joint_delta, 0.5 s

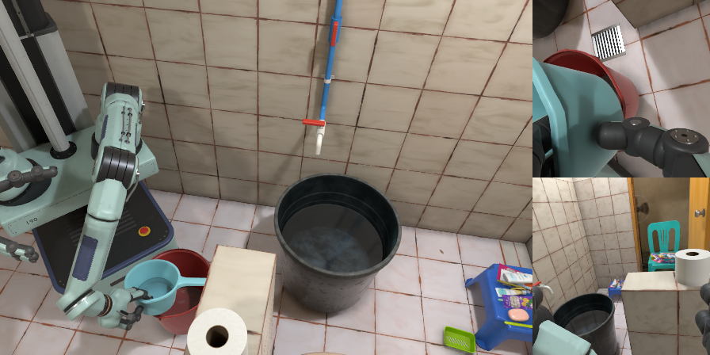R joints -6 0 -11 120 60 61 -33, 559 -105 991, 50 85 -19, 82 -53 -21, 152, tips 0 -92 177, 15 90 178, -15 90 178. L joints -23 81 10 75 149 -78 34, 558 -21 396, -5 42 -91, 54 -75 -38, 0, tips 0 -11 158, 15 -34 180, -15 -28 179. Torso joints 202. Camera 1227 -21 1644, -54 40 -74, 58 82 1

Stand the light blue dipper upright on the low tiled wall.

R500500500501501500499500 L540348532612501448423500t500489492i500521494m500517495
